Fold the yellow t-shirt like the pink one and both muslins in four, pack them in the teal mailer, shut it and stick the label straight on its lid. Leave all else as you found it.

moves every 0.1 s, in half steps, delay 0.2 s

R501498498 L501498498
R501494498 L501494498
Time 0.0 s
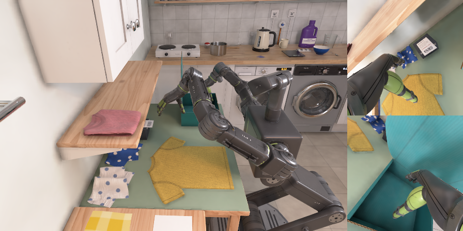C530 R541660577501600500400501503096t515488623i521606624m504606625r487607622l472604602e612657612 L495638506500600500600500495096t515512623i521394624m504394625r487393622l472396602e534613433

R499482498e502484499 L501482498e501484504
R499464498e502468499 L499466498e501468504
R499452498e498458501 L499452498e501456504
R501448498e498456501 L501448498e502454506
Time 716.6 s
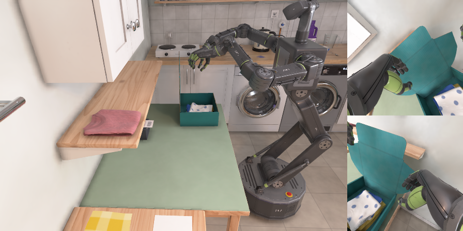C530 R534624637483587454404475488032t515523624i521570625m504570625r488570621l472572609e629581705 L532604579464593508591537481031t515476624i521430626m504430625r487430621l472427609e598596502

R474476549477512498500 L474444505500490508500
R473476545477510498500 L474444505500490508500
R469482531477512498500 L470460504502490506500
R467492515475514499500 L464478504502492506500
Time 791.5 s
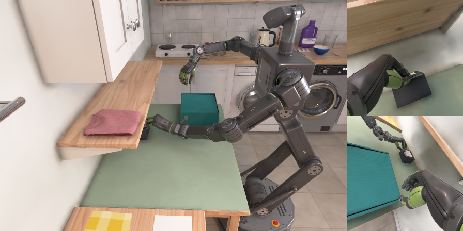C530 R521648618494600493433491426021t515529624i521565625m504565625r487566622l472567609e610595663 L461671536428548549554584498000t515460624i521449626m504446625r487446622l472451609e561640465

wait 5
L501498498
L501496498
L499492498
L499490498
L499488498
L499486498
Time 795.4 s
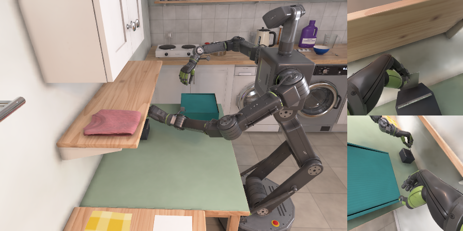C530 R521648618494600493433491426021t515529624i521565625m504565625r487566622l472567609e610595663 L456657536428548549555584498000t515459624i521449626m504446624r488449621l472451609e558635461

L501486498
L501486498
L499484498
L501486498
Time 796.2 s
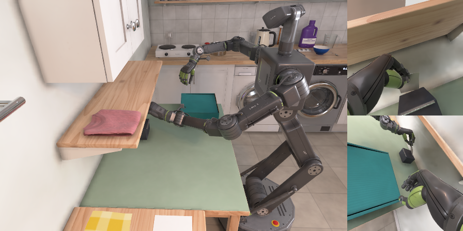C530 R521648618494600493433491426021t515529624i521565625m504565625r487566622l472567609e610595663 L456652536428548549555584498000t515459624i521449626m504446624r488449621l472451609e557633460

hold
hold
L520494499500498500500
L539490500502498499500e508502477
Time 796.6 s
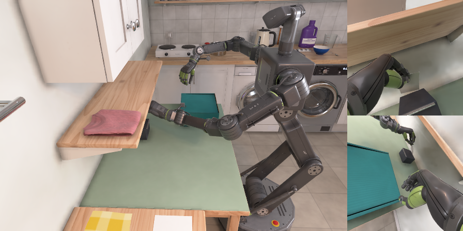C530 R521648618494600493433491426021t515529624i521565625m504565625r487566622l472567609e610595663 L457650536428548550555584498000t515459624i521449626m504446624r488449621l472451609e557633459

L549490499e509502473
L548490500502500499500e510504475
L546492502502500499500t501492497m501504498e511506478
L546490502e509504481
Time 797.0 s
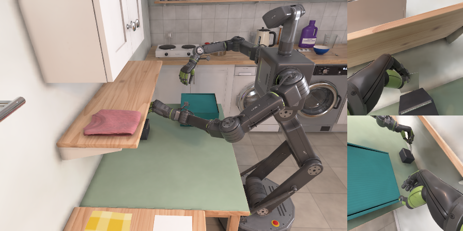C530 R521648618494600493433491426021t515529624i521565625m504565625r487566622l472567609e610595663 L463649536427548549555584499000t515459624i521449626m504446624r488449621l472451609e559633454

L546490502502500499500e511504480
L546492502504498499500e508504485
L549492512
L549492522
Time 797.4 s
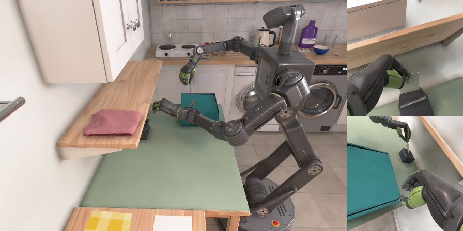C530 R521648618494600493433491426021t515529624i521565625m504565625r487566622l472567609e610595663 L473648537428548549555583500000t515460624i521449626m505447624r488449621l472451609e562634449

L550492530502500499500
L548492531
L548490531504500499500
L549492528e500510515
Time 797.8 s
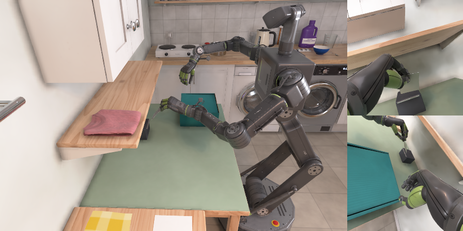C530 R521648618494600493433491426021t515529624i521565625m504565625r487566622l472567609e610595663 L483647541427548549556583502000t515460624i521449626m505447624r488449621l472451609e563636448

L549492528e498508517
L547490529502500501500e501512520
L549492528e502514522
L549494528502498499500e502516524
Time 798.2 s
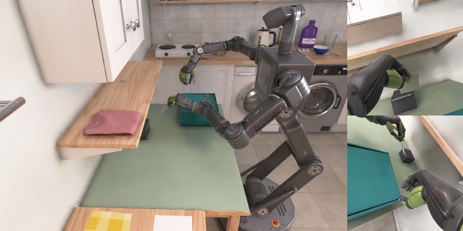C530 R521648618494600493433491426021t515529624i521565625m504565625r487566622l472567609e610595663 L493645548427547550556583503000t515460624i521449626m505447624r488449621l472451609e564639451

L550494530e503516526
L548492531502500499500e503516528
L544494532502500499500e503516532
L542498534504500499500e504518536
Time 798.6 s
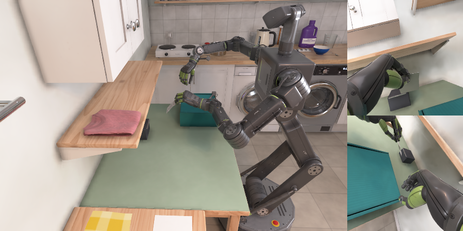C530 R521648618494600493433491426021t515529624i521565625m504565625r487566622l472567609e610595663 L504644555427547550556582505000t515460624i521449626m505447624r488449621l472451609e565642456

L539498537e503516541
L539496537502500499500e503516543
L539498537502498499500e506516544
L541498537
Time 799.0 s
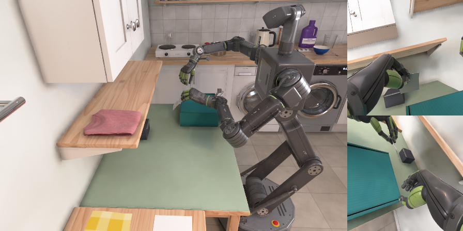C530 R521648618494600493433491426021t515529624i521565625m504565625r487566622l472567609e610595663 L512644563427546551557582507000t515460624i521449626m505447624r488449621l472451609e565646463

L541498537
L539498535502500499500
L539498535
L539498537502500499500e510510545
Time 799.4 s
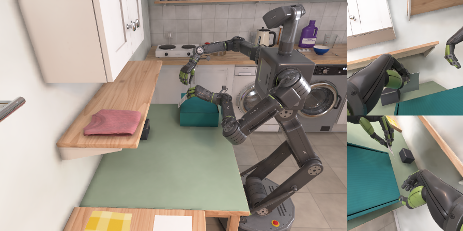C530 R521648618494600493433491426021t515529624i521565625m504565625r487566622l472567609e610595663 L521644571427546550557582508000t515460624i521449626m505447624r488449621l472451609e567649472

L541498537502500499500e511508547
L538498533502498499500e512508544
L530502525
L521504517
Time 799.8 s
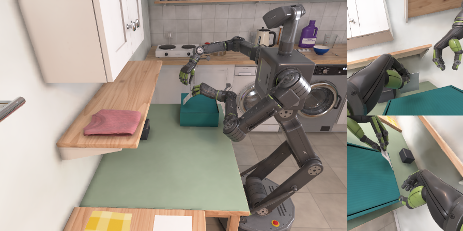C530 R521648618494600493433491426021t515529624i521565625m504565625r487566622l472567609e610595663 L529644580427546551558581509000t515460624i521449626m505447624r488449621l472451609e570652481

L515504510
L513504511
L515504510
L515504510
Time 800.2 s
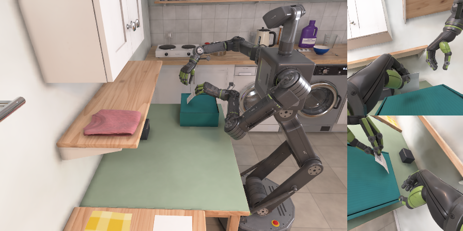C530 R521648618494600493433491426021t515529624i521565625m504565625r487566622l472567609e610595663 L534645585427546550558581510000t515460624i521449626m505447624r488449621l472451609e572654487

L516504512
L515502510
L510500506
hold
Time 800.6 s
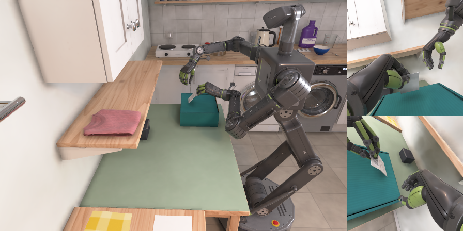C530 R521648618494600493433491426021t515529624i521565625m504565625r487566622l472567609e609595663 L537647588427546550558581510000t515460624i521449626m505447624r488449621l472451609e574655490

hold
hold
hold
R503500495502498499500 L503502497
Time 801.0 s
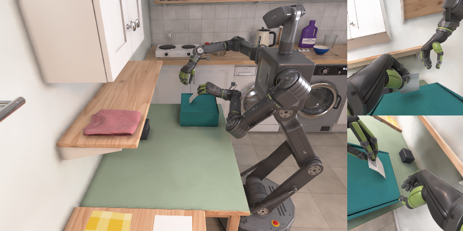C530 R521648618494600493433491426021t515529624i521565625m504565625r487566622l472567609e609595663 L538647589427546550558581510000t515460624i521449626m505447624r488449621l472451609e575655491

R504504491503498497500 L503508497500502500500
R505506488503498497500 L503510497
R505504488503496497500 L503510497
R506504490505496497500 L504508499500502500500
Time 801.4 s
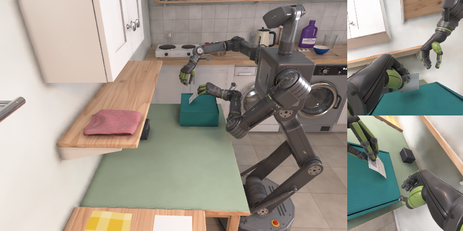C530 R521649618495600494434492425021t515529624i521565625m504565625r487566622l472567609e609595663 L538648589427546551558581510000t515460624i521449626m505447624r488449621l472451609e575655490

R506504490 L504508499
R504504491502500499500 L506508498
R504504491 L510510497
R504504491 L512510497e518514499
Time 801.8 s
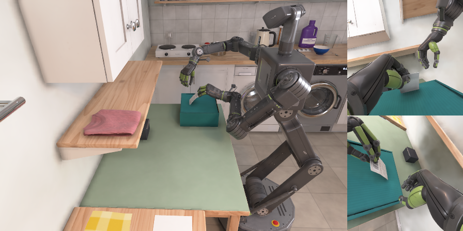C530 R522650616497600497435496424021t515529624i521565625m504565625r487566622l472567609e607595662 L538650589428546552558581509000t515460624i521449626m505447624r488449621l472451609e575656490

R506504492 L512510497e522518498
R506502492 L510510497
R506502492 L510508497502500499500
R504504491 L510510497501500498500
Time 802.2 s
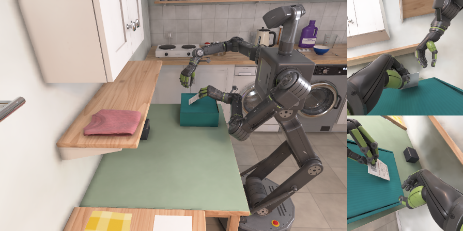C530 R522652615497600497435496424021t515529624i521565625m504565625r487566622l472567609e607596662 L540653589428546552558581509000t515460624i521449626m505447624r488449621l472451609e579658489

R505508488 L510514497
R505508488 L512516497499500498500t502491497
R505506488 L512514497
R506504490 L510512497499500498500
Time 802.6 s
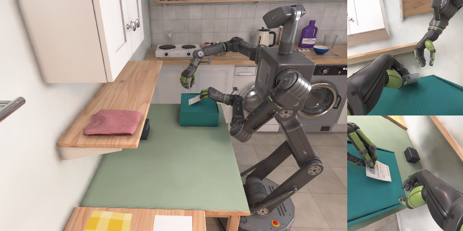C530 R523653613497600497435496424021t515529624i521565625m504565625r487566622l472567609e607596662 L542656588428547552559580509000t515460624i521449626m505447624r488449621l472451609e580660489

R506502492 L508510498e516510500
R504502493 L508508498e520512499
R502502493 L506508498499500498500e520512499
R504502493 L506508498
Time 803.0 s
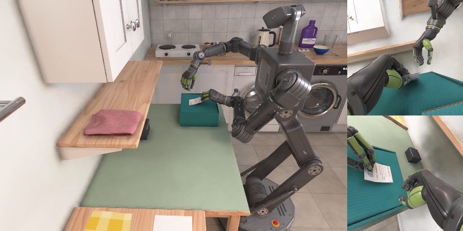C530 R524655611497600497435496424021t515529624i521565625m504565625r487566622l472567609e607596662 L543659588429548552560579509000t515460624i521449626m505447624r488449621l472451609e583661489

R504502493 L506508498501500498500
hold
hold
hold
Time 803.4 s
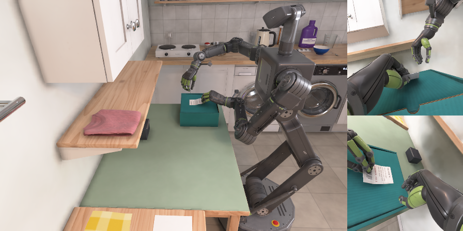C530 R524656610497600497435496424021t515529624i521565625m504565625r487566622l472567609e607596662 L544662588430549552561578509000t515460624i521449626m505447624r488449621l472451609e586663489

R506502478
R509506458
R511508449
R512508451501498498500
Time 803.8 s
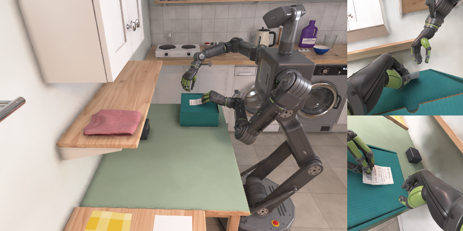C530 R525656609497600497435496424021t515529624i521565625m504565625r487566622l472567609e607596662 L544662588430549552562578509000t515460624i521449626m505447624r488449621l472451609e586663489

R512508451
R510508454500500500500
R508510462
R507512471
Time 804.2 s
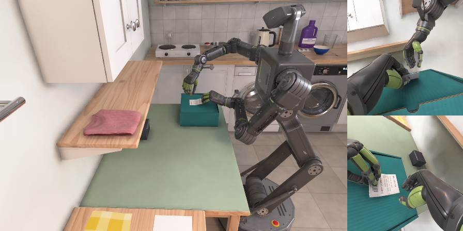C530 R527659598499600498436497423021t515529624i521565625m504565625r487566622l472567609e603597661 L544662588430549552562578509000t515460624i521449626m505447624r488449621l472451609e586663489

R504514476e486496495
R504514478e486498493
R506512476
R506514478
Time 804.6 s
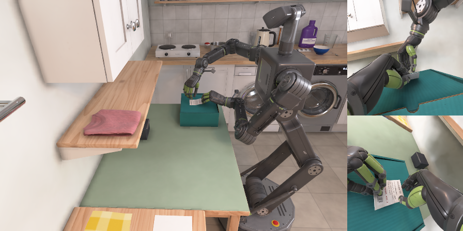C530 R528662592498600498436497423021t515529624i521565625m504565625r487566622l472567609e600597660 L544662588430549552562578509000t515460624i521449626m505447624r488449621l472451609e586663489

R505508486
hold
hold
hold
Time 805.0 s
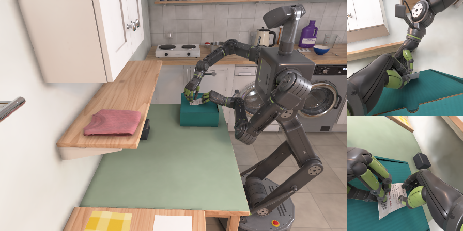C530 R529665588498600497436497423021t515529624i521565625m504565625r487566622l472567609e597598659 L544662588430549552562578509000t515460624i521449626m505447624r488449621l472451609e586663489

R501500498
R501502498
R501502498
R502502499
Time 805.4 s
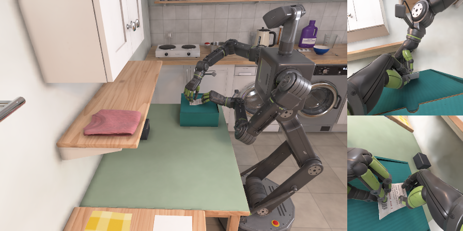C530 R529665588498600497436497423021t515529624i521565625m504565625r487566622l472567609e597598659 L544662588430549552562578509000t515460624i521449626m505447624r488449621l472451609e586663489

R502504499
R503504497
R503504497
R501502498
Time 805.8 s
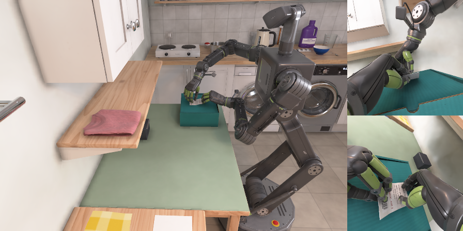C530 R529666588498600497436497423021t515529624i521565625m504565625r487566622l472567609e597598659 L544662588430549552562578509000t515460624i521449626m505447624r488449621l472451609e586663489

R501504498
hold
R503502497t501500500
hold
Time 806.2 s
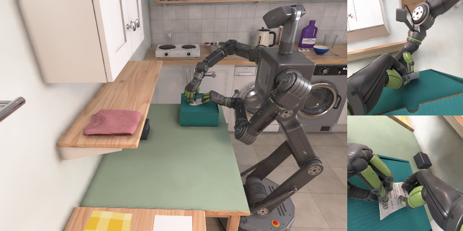C530 R529667588498600497436497423022t514529624i521565625m504565625r487566622l472567609e597599658 L544662588430549552562578509000t515460624i521449626m505447624r488449621l472451609e586663489

hold
R501502498502500499500t501500501 Lt501495499i500504499m500501500
Lt500501500i500501500m500500501
R503502497503500497500 Lt500502500i500498500m500498500r500498500l500498500
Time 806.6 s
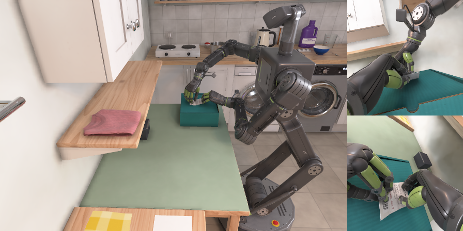C530 R529667588498600498436497423022t514529624i521565625m504565625r487566622l472567609e597599658 L544662588430549552562578509000t515460624i521449626m505447624r488449621l472451609e586663489

R503504497t501501500 L501498498t500504500i500495500m500496500r500495500l500495500
R503504497503500497500 Lt500508500i500487500m500491500r500491500l499489500
Rt502501500 Lt500509500i500485500m500493501r500491501l499488500
Lt501508500i500489500r500493501l500490500
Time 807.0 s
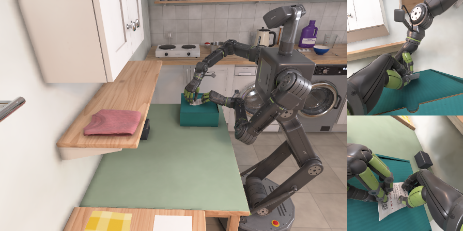C530 R529667588500600500436499423021t514529625i521565625m504565625r487566622l472567609e596599658 L544662588430549552562578509000t515463624i521450626m505445624r488447620l472449609e586663489

L503498497t501505499i500497499l501494500
L510496497l501497500
L515494496i500502499
L520494497m499499500
